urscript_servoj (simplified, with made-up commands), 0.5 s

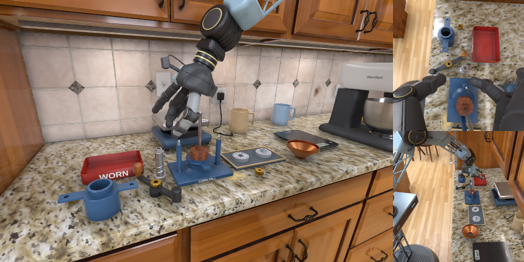R joints -11 33 38 105 9 34 22, 518 537 1079, -10 46 -88, 98 22 0, 50, tips 0 -39 168, 30 123 157, 0 34 166, -30 123 158. Torso joints 544. Camera 24 552 1234, 94 -15 -31, -16 -99 2
servoj([-0.1979, 0.5685, 0.6577, 1.8407, 0.1650, 0.5872, 0.3855])
rq_move(171)
set_thumb([0.000, -0.039, 0.168])
set_index([0.030, 0.123, 0.157])
set_middle([0.000, 0.034, 0.166])
set_ring([-0.030, 0.123, 0.158])
set_torso([0.544])

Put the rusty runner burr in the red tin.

servoj([0.0598, 0.6393, 0.8095, 1.9036, 0.2705, 0.5429, 0.1509])
rq_move(159)
set_thumb([0.000, -0.042, 0.166])
set_index([0.030, 0.125, 0.157])
set_middle([0.000, 0.039, 0.167])
set_ring([-0.030, 0.125, 0.157])
